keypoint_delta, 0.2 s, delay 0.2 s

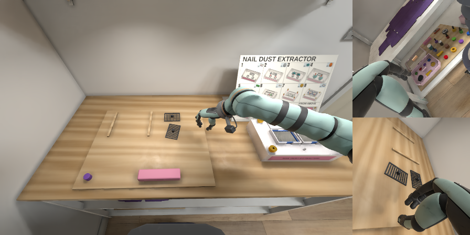R 116 438 336, 1 100 -1, -82 1 58, 21, tips 13 23 104, 18 55 105, 3 58 105. L -331 843 -103, 0 100 0, 0 0 -100, 81, tips 13 10 103, 18 -89 104, 3 -89 105. Base. Head 0 38. Camera 1312, 0 75 66, 100 0 0

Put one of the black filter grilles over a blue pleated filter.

R408511513507500510488499492t500498500i500503500m500499500 L500500500500500500500500500 B500500500
